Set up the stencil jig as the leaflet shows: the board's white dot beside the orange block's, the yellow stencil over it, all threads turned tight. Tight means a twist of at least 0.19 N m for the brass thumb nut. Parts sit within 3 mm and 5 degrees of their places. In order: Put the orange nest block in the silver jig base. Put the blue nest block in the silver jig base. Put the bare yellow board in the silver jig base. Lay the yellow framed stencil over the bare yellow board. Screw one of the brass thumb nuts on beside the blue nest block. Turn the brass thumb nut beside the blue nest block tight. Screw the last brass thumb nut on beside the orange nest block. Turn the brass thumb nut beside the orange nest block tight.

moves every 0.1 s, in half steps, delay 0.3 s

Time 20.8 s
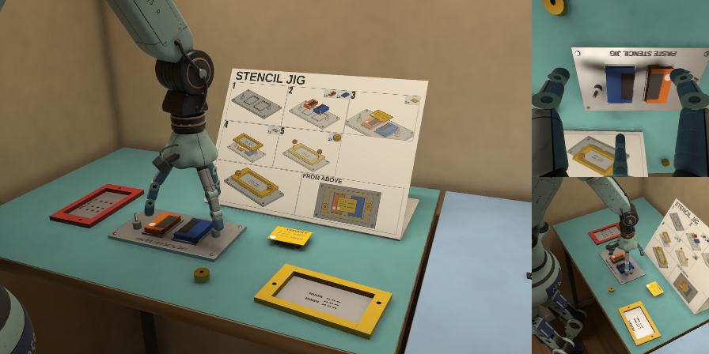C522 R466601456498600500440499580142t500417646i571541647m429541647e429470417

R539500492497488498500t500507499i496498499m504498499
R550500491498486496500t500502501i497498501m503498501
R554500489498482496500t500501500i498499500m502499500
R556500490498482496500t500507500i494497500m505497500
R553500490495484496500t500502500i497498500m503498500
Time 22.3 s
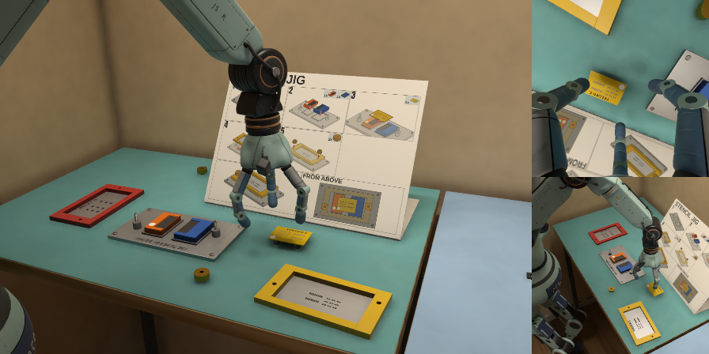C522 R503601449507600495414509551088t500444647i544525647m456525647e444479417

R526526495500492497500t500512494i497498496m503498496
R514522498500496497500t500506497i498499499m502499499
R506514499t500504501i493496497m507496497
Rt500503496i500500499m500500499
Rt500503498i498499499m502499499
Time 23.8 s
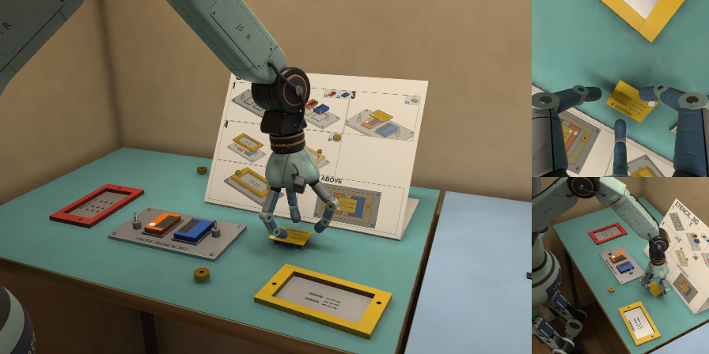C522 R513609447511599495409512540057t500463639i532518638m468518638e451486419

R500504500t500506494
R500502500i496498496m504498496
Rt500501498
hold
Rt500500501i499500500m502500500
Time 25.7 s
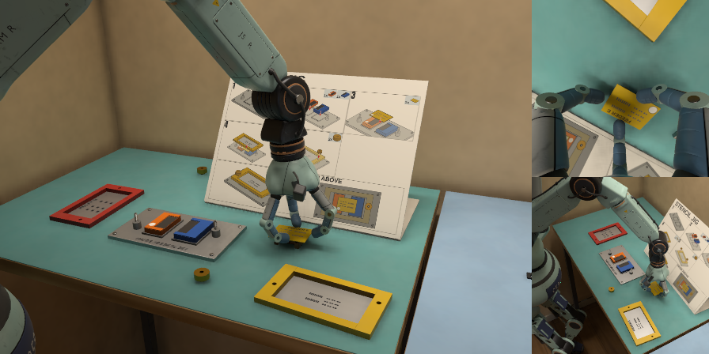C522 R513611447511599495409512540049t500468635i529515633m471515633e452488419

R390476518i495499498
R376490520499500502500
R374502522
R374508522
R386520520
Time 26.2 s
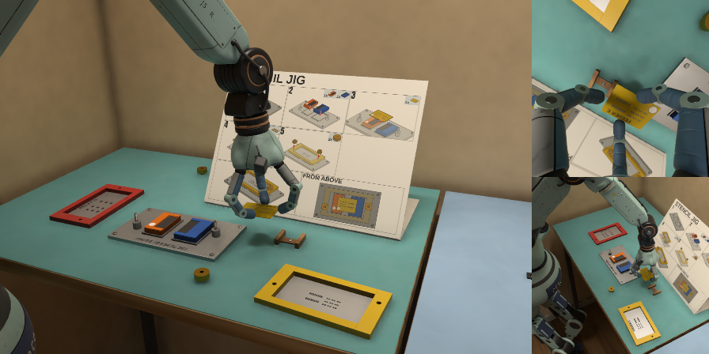C522 R495600450512599495409513540049t500468635i529515633m471515633e439476417

R405534518500500503500m505499498
R436536511
R468526506
R489514501t500500499
hold
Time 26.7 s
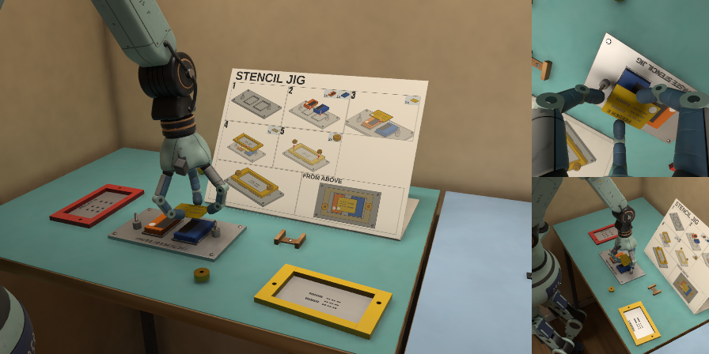C522 R465604455512599494409513540049t500468635i529515633m471515633e427470420

hold
hold
hold
hold
hold
R502502501502500501500
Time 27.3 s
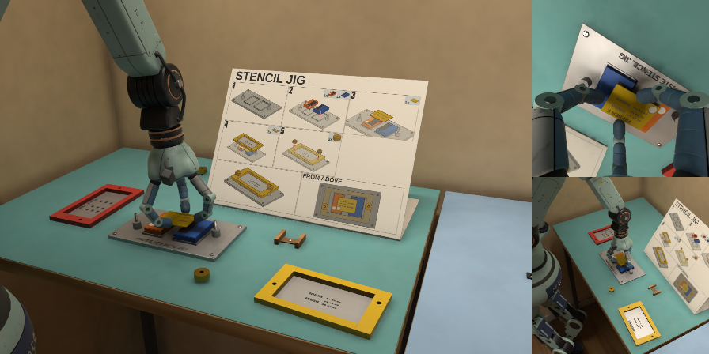C522 R460608456511599494409513540049t500468634i529515633m471515633e427471422

R502506501503500502500
R502510501505500504500
R500514500505500504500
R500512500
R500508500
R498506499
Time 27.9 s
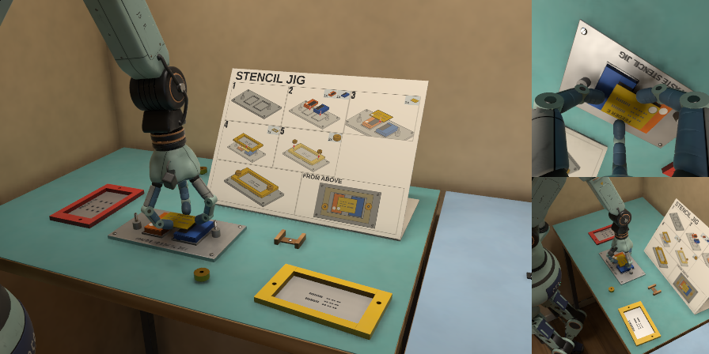C522 R461610456509600497409509540049t500468634i529515633m471515633e429472422

R498504496
R499504494t500501500
R496504495
hold
R496502499
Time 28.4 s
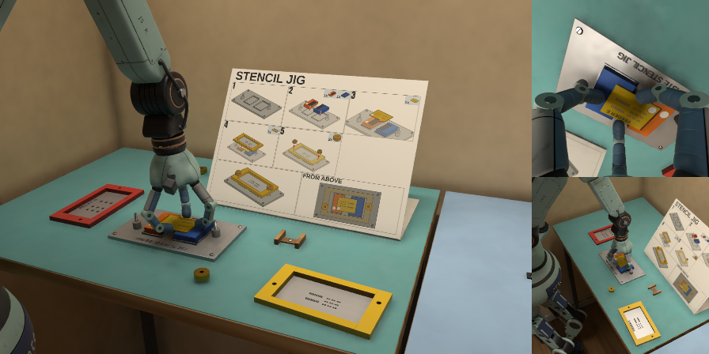C522 R460611456509600497409509540049t500468634i529514632m470514633e429473422

R496502502
R496502502
R498502503
R498502503
hold
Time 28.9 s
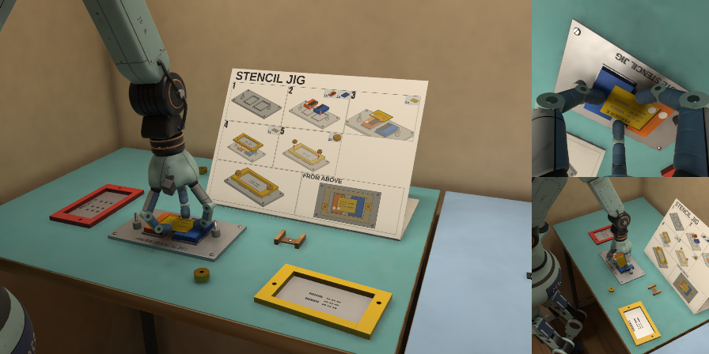C522 R460611456509600497409509540048t500469634i528514632m470514633e429472422

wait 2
R500498500t500498502i497501502m504501501
R500496500t500496504i501503505m500503504
R500496500t500495504i504505507m497505506
R499494502t500494505i505505507m496505506
R499490502t500495504i504505505m496504505
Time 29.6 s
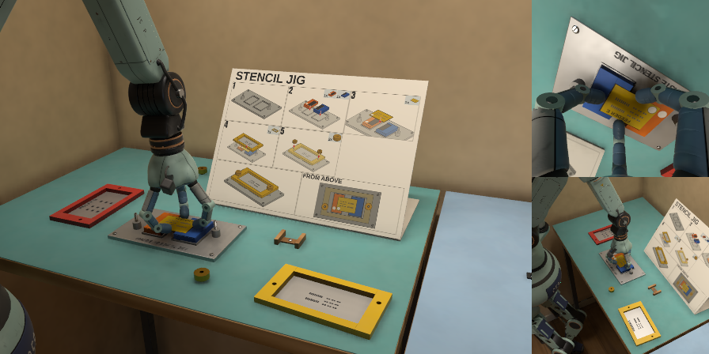C522 R459611456508600497409509540049t500468635i529514633m471514634e429473423

R500486500t500498501i501502501m498501502
R501482498500502500500t500497503i503502504m497502504
R509468492500508500500t500495505i504502505m496502505
R521458483500518500500t500497503
R544466463500540503500t500492503i507504503m493504503
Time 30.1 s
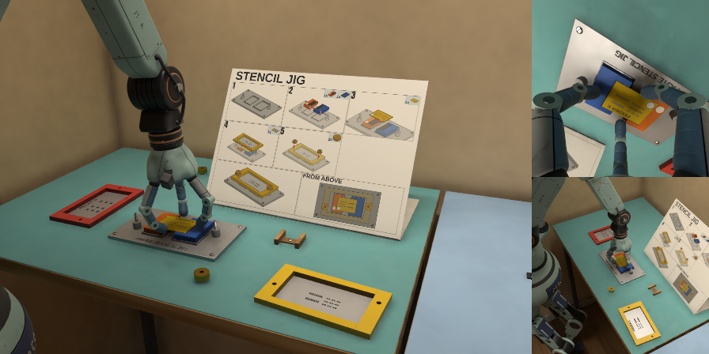C522 R459608456509600497409509540063t500461641i534520641m466520641e428471421

R568482444502562504500i505502501m496502501
R587492430502580504500t500487501i510505500m490506500
R596498422500588503500t500495500i505502500m496502500
R599500417502592501500t500487500i512507500m488507500
R599502417503592500500t500495500i505503500m495503500
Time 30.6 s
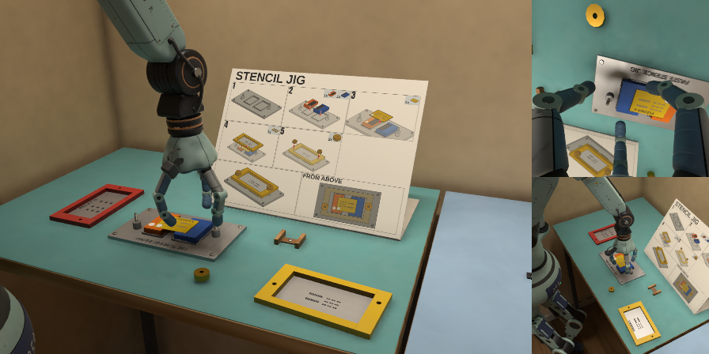C522 R471600447505600496430507571082t500451647i542524647m458524647e428468414

R599500417503592500500t500485500i512507500m487507500
R599500417503592500500t500496500i504502500m496502500
R599500417503592500500t500488500i511506500m489506500
R598502416503592500500t500491500
R595508419502588497500
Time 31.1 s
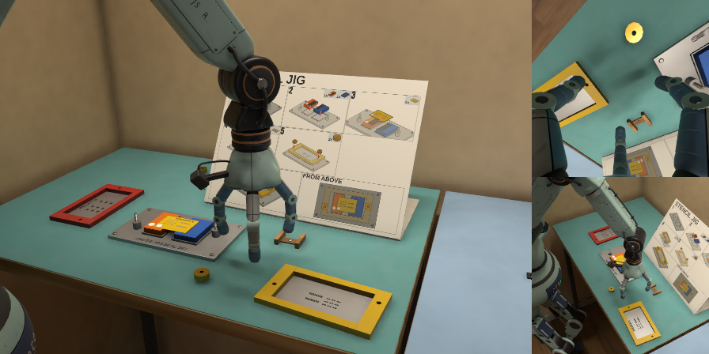C522 R497600425499600496508504600114t500435647i556532647m444532647e440473407

R587514426501582496500t500498499
R567522443500564497500t500501500
R545528461501544498500
R522522482501522498500
R506512495
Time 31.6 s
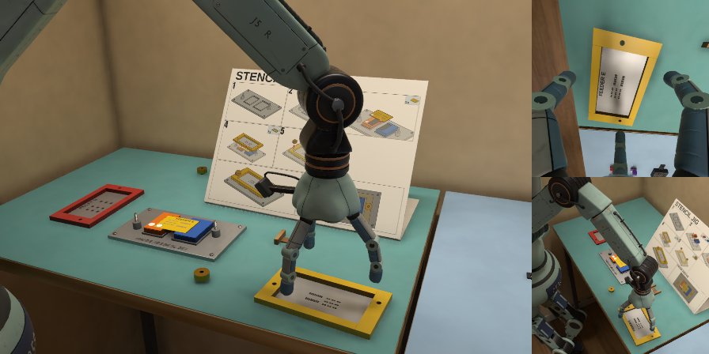C522 R522602404499600500578501562132t500425647i564537647m436537647e455482398

R502504501
hold
hold
hold
R499506502
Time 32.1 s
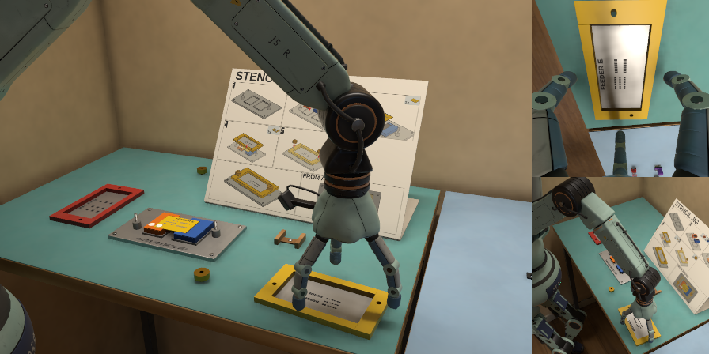C522 R526607400499600500586501551132t500426647i564537647m436537647e460488396

R499512502498500499500
R499524502
R500530500
R500526500
R500516500t500506500i496498500m504498500
Rt500512500i491495500m509495500
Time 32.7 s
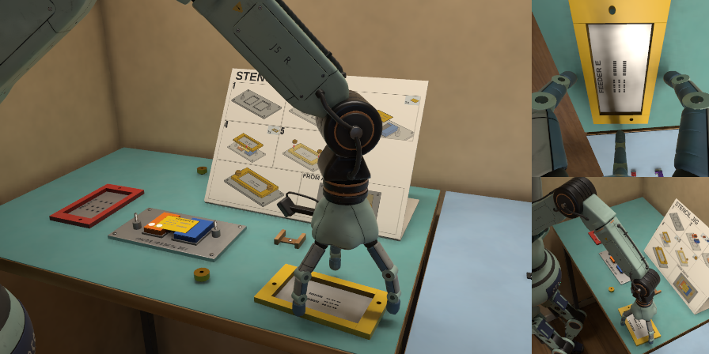C522 R526610400500600500586501551132t500426647i564537647m436537647e461489396

R500504500i491495500m509495500
Rt500501500i499499500m501500500
Rt500502501i494497502m504497501
Rt500507502i487493503m511493502
Rt500509502i485492503m513493502
Rt500512501i483491501m515492501
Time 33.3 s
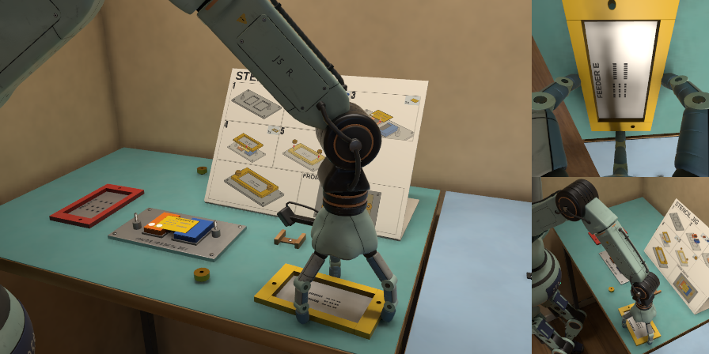C522 R526613400500600500586500551120t500433647i560534647m442534647e462491396

hold
R500504500
R500496500i484491501m513492501
R499486502500498500500
R489460507500488500500
R477438517500474500500
R459432534500450500500i486489501
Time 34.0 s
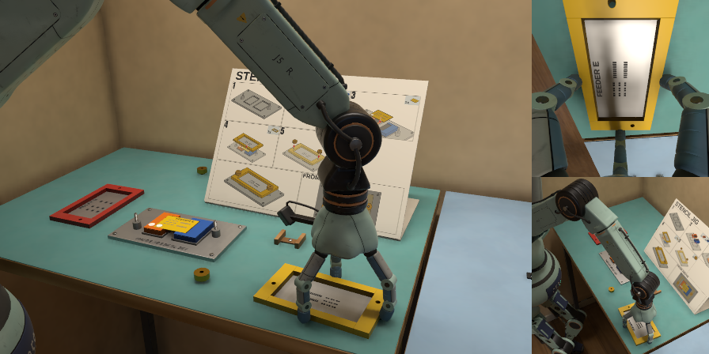C522 R526612400500600500586500551115t500434647i557534647m444532648e462490396

R441444548500428500500
R430466555499416502500
R425484558499410502500
R424496560499408502500
R424498560500408503500
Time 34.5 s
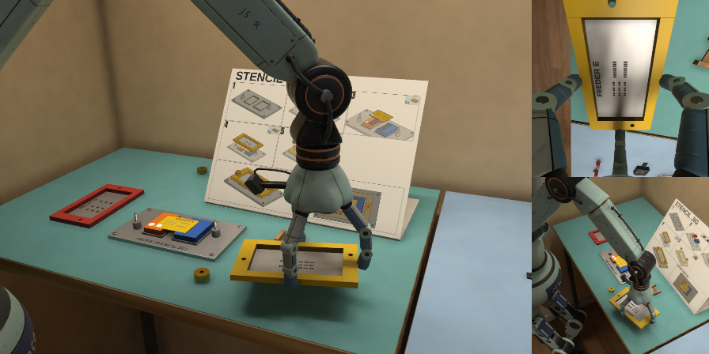C522 R513598410501600500549500587115t500434647i557534647m444532648e449477400

R424500560500406503500i487488501
R425500561500406500500
R422500561500406500500
R422498561500408503500
R425498558500410503500
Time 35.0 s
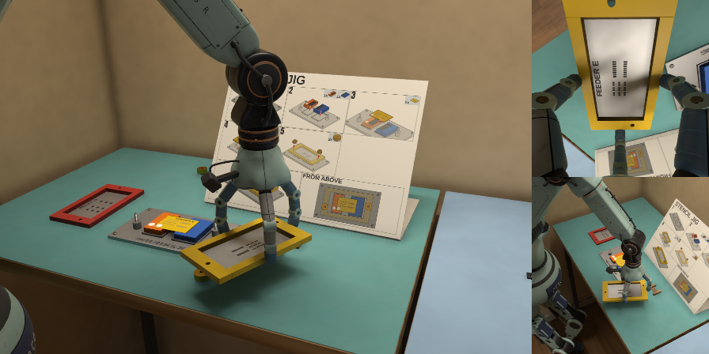C522 R495598425500600500473500596115t500434647i558533647m445532648e440472404

R424500560499408502500
R422498561499406502500
R425498558499408502500
R424500560499408502500
R425500558500410503500t500512500m511493500
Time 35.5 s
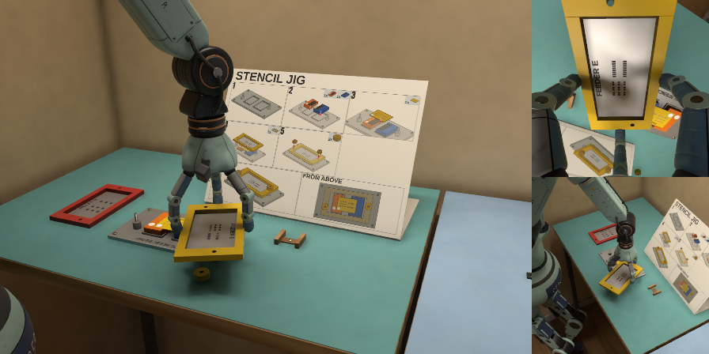C522 R474598441500600499409500542115t500433647i558532647m445531648e430468409

R429502556500414503500
R436506549500424500500
R453512537500444500500
R473516522500466500500
R490512510502486501500
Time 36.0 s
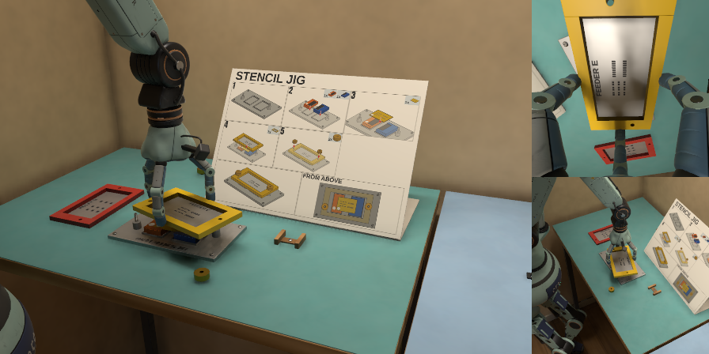C522 R455598457500600499408499460115t500433647i558532647m445531647e423466414

R497506500i486488501m510493501
R501500498500500500500
hold
hold
hold
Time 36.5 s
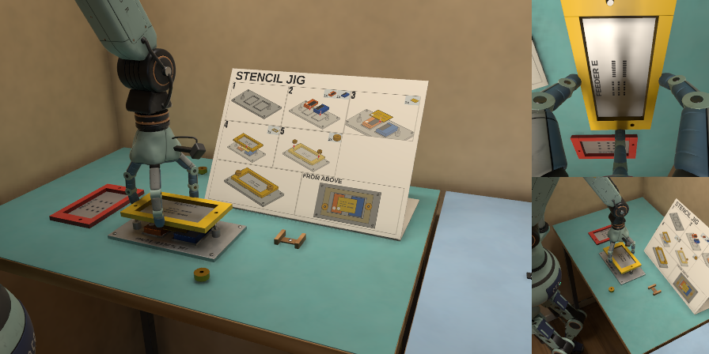C522 R449601461499600499419499441115t500433647i558532647m445531647e423468418

R497502500
R494504501500502500500
R496506502t501513501m509492501
R497508500
R500508500
R500508500
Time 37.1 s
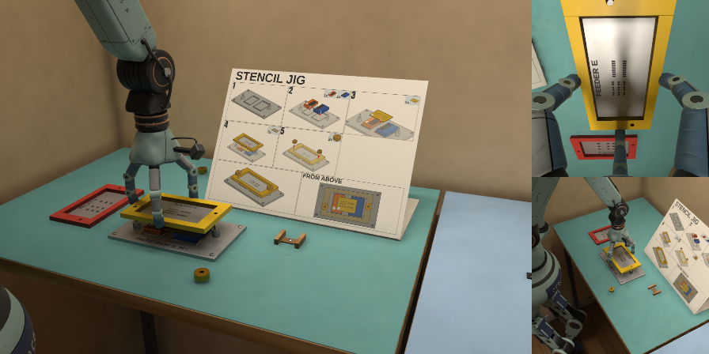C522 R449602461499600499419499441115t500433647i558532647m445531647e423468419

R500510500
R498510499
R500508500
R500508500
R500508500
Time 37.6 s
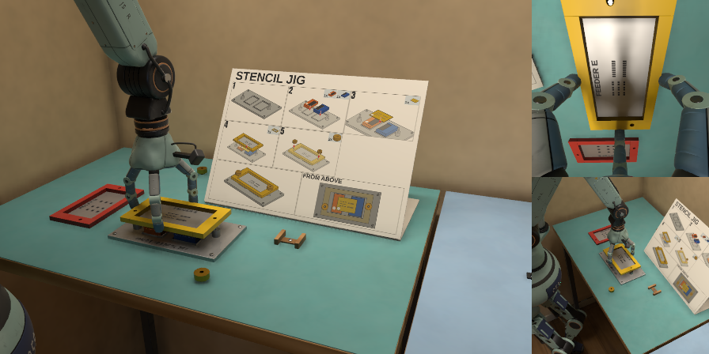C522 R449604461499600499419499441115t500433647i558532647m445530647e424469420

R500508500
R500508500t501513501i487488501m509494501
hold
hold
R500500500t501510501i489490501m507495501
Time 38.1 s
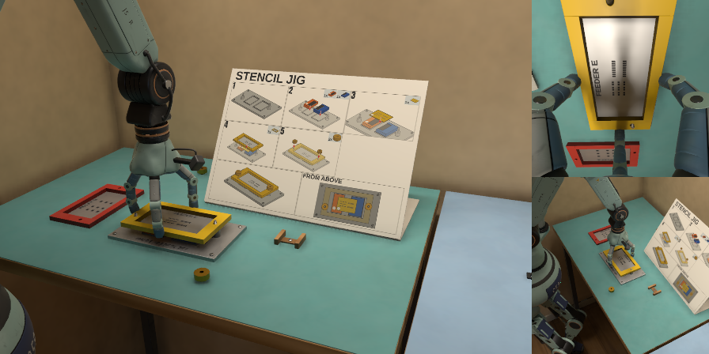C522 R449607461499600499419499441115t500433647i558532647m445530647e425470422

Rt500504501i496496501m502498501
R500498500500500500500t500499500i501500500m499500500
R500496500t500497500i503501500m498501500
R500490500t500496500i504502500m496502500
R501482498t500499500i501501500m498501500
R502468494500502500500t500501500i499500500m499501500
R506456489500506500500t500508500i496500500m502500499
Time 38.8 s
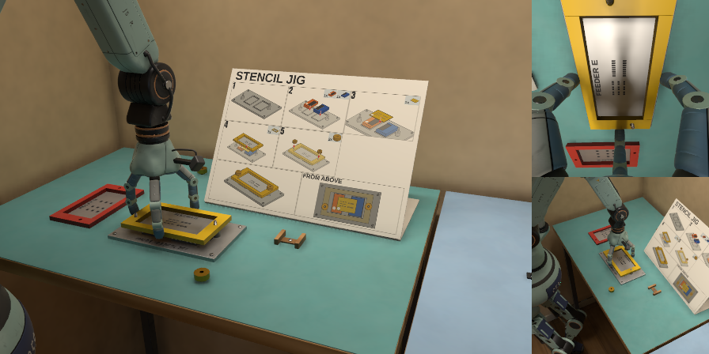C522 R449607461499600499419499441120t500430647i561533647m443532648e425470422

R513464477500512500500i496499500
R520480467500518500500t500510500i492496500m507497499
R526492460500522500500t500501500i497499500m502499500
R530498455500524500500t500504501i493496501m507496501
R532500452500524500500t500505500i493496500m504498500
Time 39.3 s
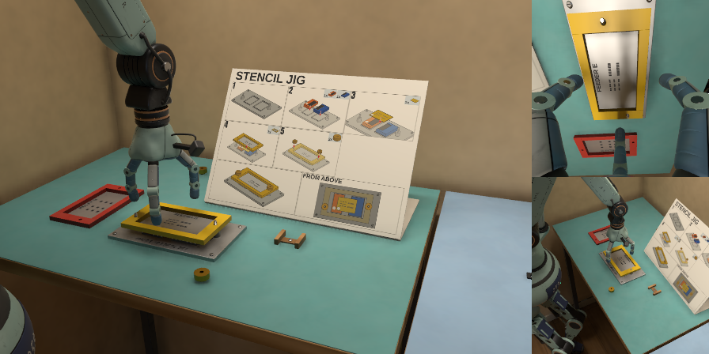C522 R451598458499600499415499447115t500436647i558533647m443532647e422466416

R532500452498524499500t500508500i491495500m508496500
R529500452498526499500t500508499i492495499m509495499
R529500452500526500500t500507500i491495500m510495500
R531500453500524500500t500506500i496498500m504498500
R531500453498524499500t500506500i492496496m508495496
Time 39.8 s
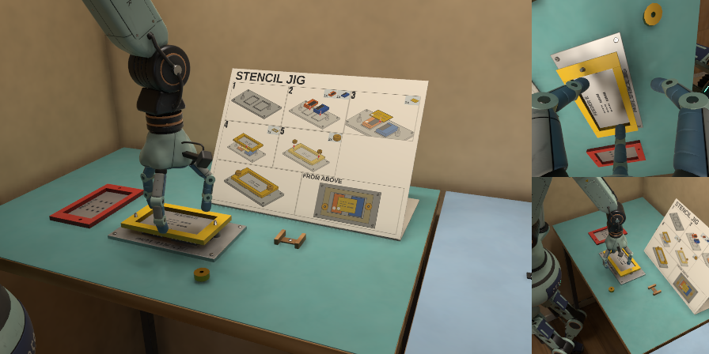C522 R459598445499600499406499467094t500445647i547527647m452527647e422465410

R531500450498526499500t500509496i496498498m504497498
R529500452498526499500t500512492i492495492m506496494
R529504452500526500500t500510491i495497494m505497494
R531510453500524500500t500506494i491495489m509495489
R530526455498524499500t500508494i496498497m505497496
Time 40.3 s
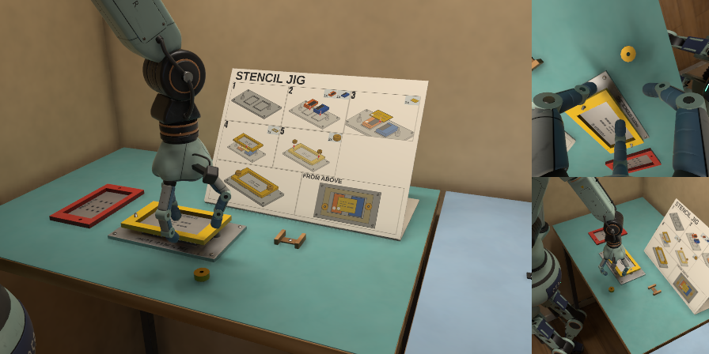C522 R467598432499600500400499490070t500457644i537522644m463521644e424464405

R527542458498522499500t500504500i497498500m502499501
R519546469498516499500t500497502i497498497m503499497
R512540481500508500500t500503498i498499496m502499496
R505526491500504500500t500503496
R502510497t500502496i497498499m503498499
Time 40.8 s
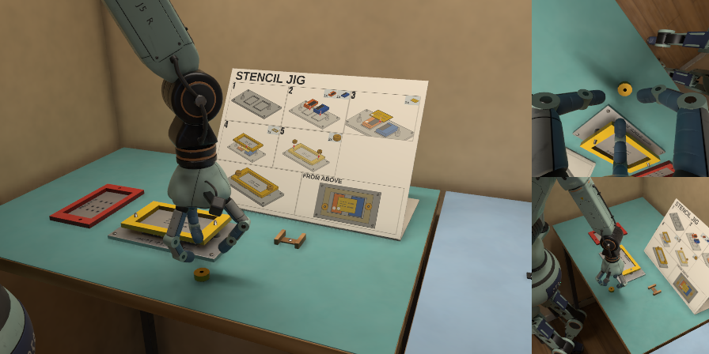C522 R475606420499600500401499513049t500468637i527516636m472516636e433468403

R500502500t500500499i497498500
Rt500501499
Rt500502500
Rt500502500
Rt500502500
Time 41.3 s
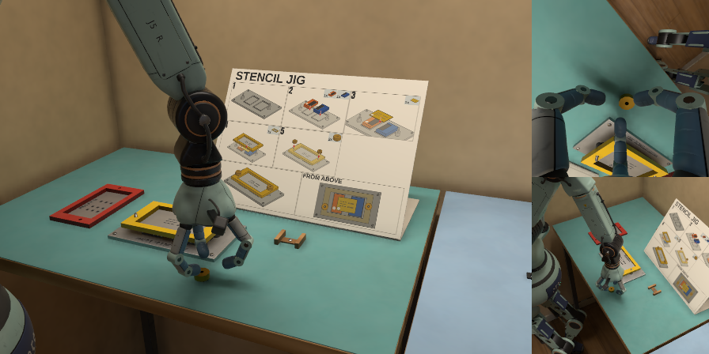C522 R475609418499600500401499515041t500470633i524514633m476514633e436470404

R496502502
R490504503
R488514503
R485524503
R488528503
R493526502
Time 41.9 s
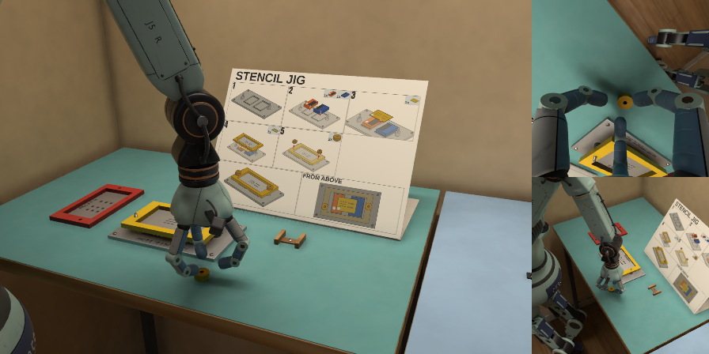C522 R474610419499600500401499515038t500473633i523513633m477513633e436470404

R499516502
Rt500506500i495497500m505497500
Rt500512500i490494500m510494500
R500502500t500511500i490494500m511494500
Rt500498499i499499499m501499499
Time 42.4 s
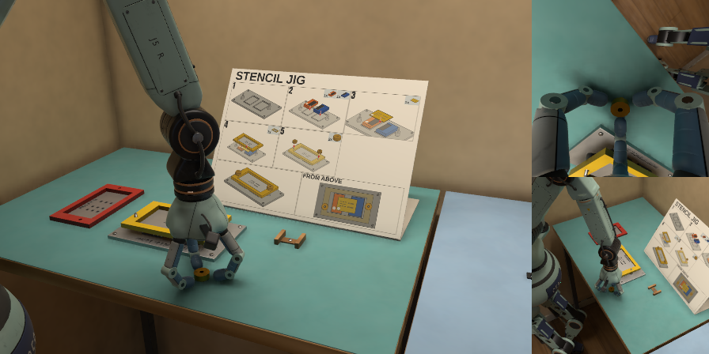C522 R472616420499600500401499515038t500473633i523513633m477513633e440473407

Rt500497498i498499497m502499497
Rt500501497i495497495m505497495
Rt500505497i493496495m507496495
Rt500504498
Rt500505498i492496496m508496496
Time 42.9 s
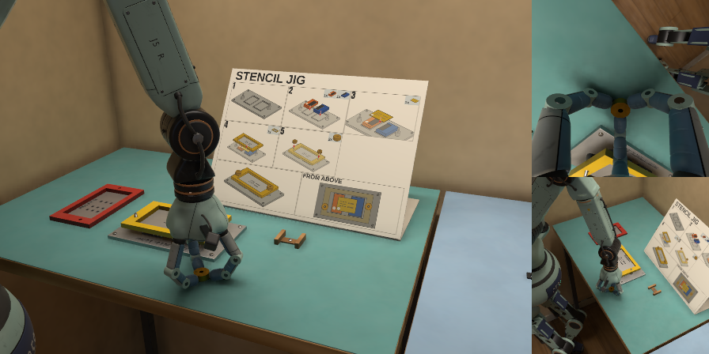C522 R472616420499600500401499515023t500479631i517509632m484509632e440473407

R500498500
R500492500m508497496
R499482502
R501460516499492502500
R503442535500480500500i492497496
R506440570500460500500
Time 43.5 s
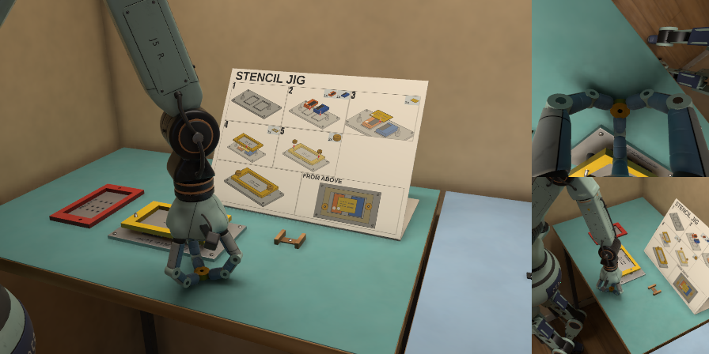C522 R472615420499600500401499515020t500481631i516508631m485508631e440473406

R507454599500444500500
R510476614500436500500
R510496609502440501500
R507510579502456501500
R505516546502472501500
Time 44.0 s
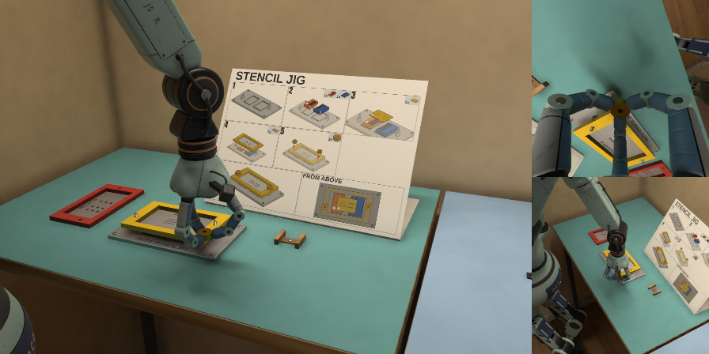C522 R473603433500600499401499488020t500481631i516508631m485508631e431468408

R501512521
R501506506
R500502500501500498500
hold
R500500500
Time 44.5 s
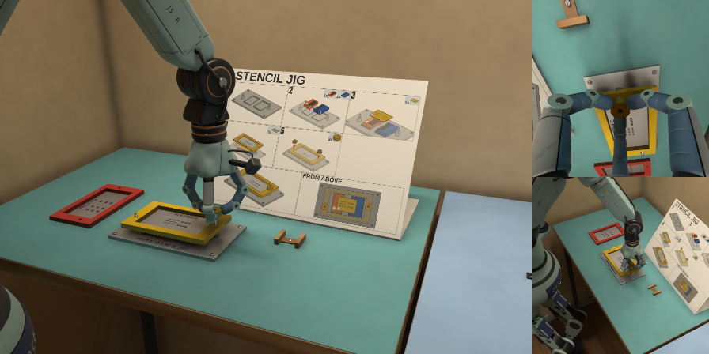C522 R475604452499600499411498454020t500481631i516508631m485508631e435473417

hold
hold
R500504500500498500500
R500508500500496500500
R500510500
R500508500
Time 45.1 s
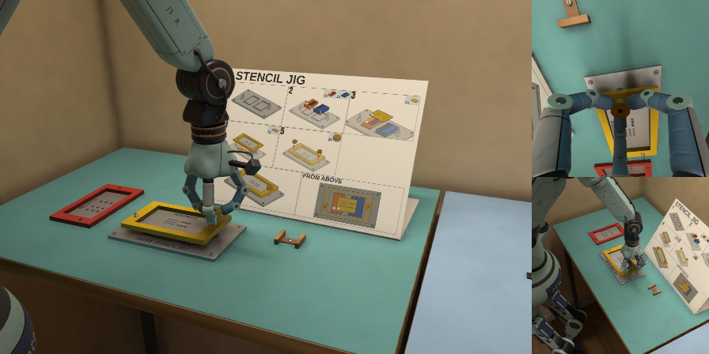C522 R475605452499600499411499454020t500481631i516508631m485508631e435473417

R500508500
R500510500i491497495
hold
R500502500
R500500500
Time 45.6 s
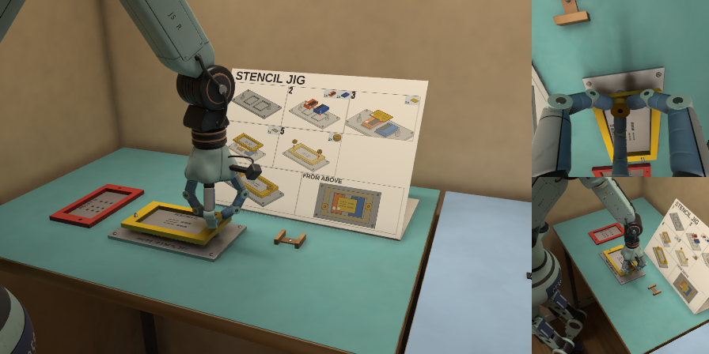C522 R475607452499600499412499453020t500481631i516508631m485508631e436474418

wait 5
R500502500499548502500t500505498i490496494m510496494
R500502500499598502500t500507497i488495492m512495493
R501502498499618502500i487495492m512494492
R501502498500622500500
R500502500500620500500
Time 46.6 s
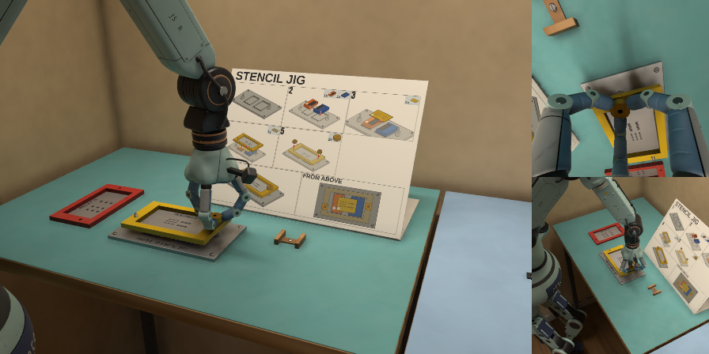C522 R475607452499600499403499475020t500482631i515508631m485509631e436475418

R500502500500620500500
R500502500500622500500
R500502500500620500500
R500502500500620500500
R500502500500620500500
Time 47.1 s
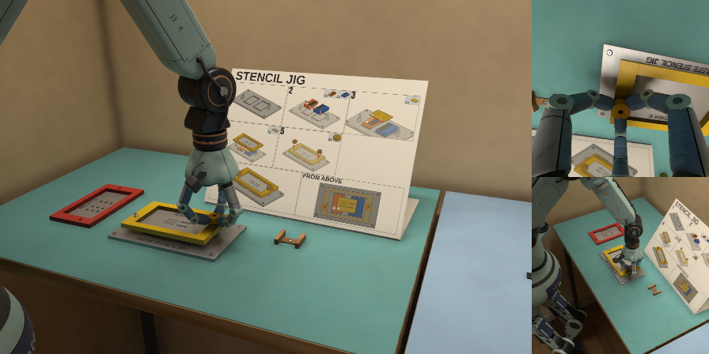C522 R475608452499600500435499576019t500482630i515508631m485509631e437475418

R500502500500622500500
R500502500500620500500
R500502500500620500500
R500502500500622500500
R500502500500620500500
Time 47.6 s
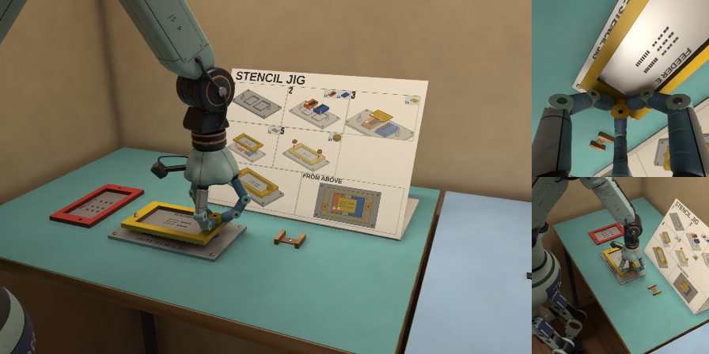C522 R475608452500600500540500592019t500482630i515508631m485509631e436474418

R501502498500620500500
R501502498500620500500
R500502500500620500500
R500502500502622501500
R501502498503620500500
